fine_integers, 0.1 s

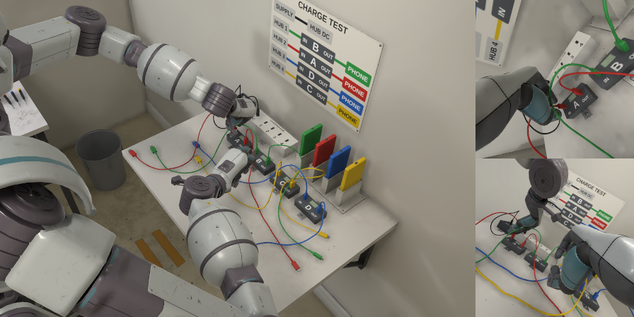R 610 -8 901, 56 15 -82, 79 20 58, 9, tips 24 37 133, 26 79 135, 8 54 93. L 736 204 867, -1 44 -90, -100 2 2, 6, tips 21 -39 154, 23 -77 155, 9 -55 93. Base. Camera 73 -696 1882, 41 55 -73, 80 -60 0
61020,-794,90063,16503,21245,6854,945,2447,3692,13288,2611,7947,13527,843,5407,9278,73616,20377,86671,-19450,20035,4752,637,2095,-3919,15355,2348,-7742,15484,862,-5450,9296,0,0,0

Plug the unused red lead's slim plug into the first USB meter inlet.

60957,-765,90012,16505,21242,6844,936,2403,3654,13280,2607,7931,13527,842,5413,9294,73502,20735,87017,-20023,20173,3889,662,2091,-3933,15359,2350,-7744,15479,861,-5454,9311,-3,19,0
